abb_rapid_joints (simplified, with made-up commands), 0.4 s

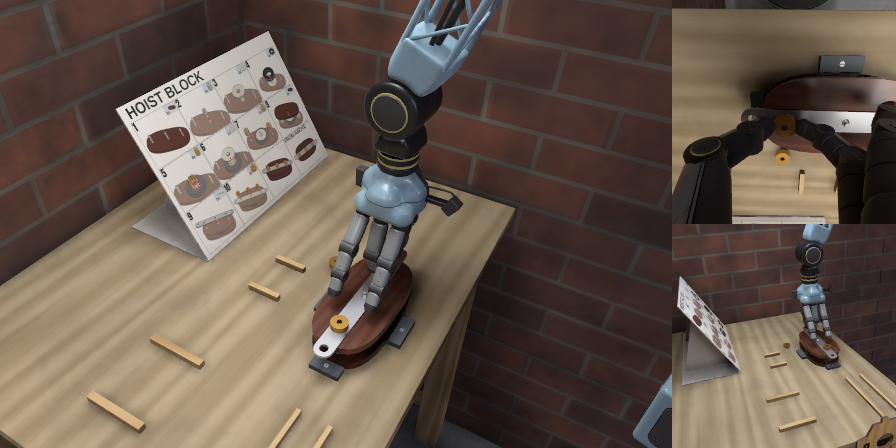R joints -10 36 2 122 -3 23 -90, 593 111 76, 0 0 -100, -25 97 0, 22, tips 0 -23 176, 30 109 169, 0 22 178, -30 115 164. Torso joints 620. Camera 160 645 688, 56 -54 -63, -68 -73 2
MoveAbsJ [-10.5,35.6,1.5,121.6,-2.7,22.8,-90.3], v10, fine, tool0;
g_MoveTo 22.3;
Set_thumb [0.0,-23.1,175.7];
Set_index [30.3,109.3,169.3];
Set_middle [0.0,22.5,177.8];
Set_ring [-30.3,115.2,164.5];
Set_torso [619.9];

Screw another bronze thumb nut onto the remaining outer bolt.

MoveAbsJ [-20.4,35.8,-10.4,121.8,15.3,23.4,-53.4], v150, fine, tool0;
g_MoveTo 7.7;
Set_thumb [0.0,-15.4,173.7];
Set_index [30.3,108.3,169.3];
Set_middle [0.0,10.6,173.9];
Set_ring [-30.3,102.1,173.3];
